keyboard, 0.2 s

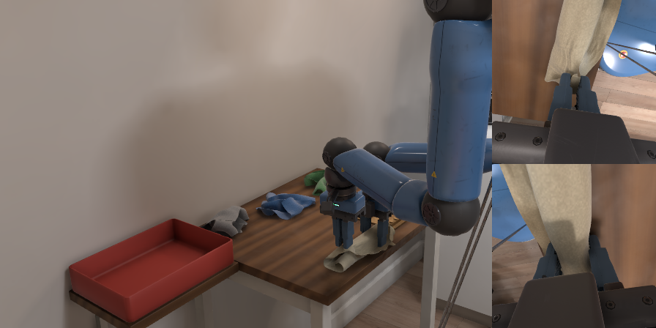R 295 686 1337, 0 100 0, -74 0 67, 36. L 200 631 1225, 6 100 6, 77 0 -64, 11. Base. Camera 702, -2 33 94, 100 5 0

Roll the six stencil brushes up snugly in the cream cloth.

R> x1 L> a3 r1 s3 q6 x3
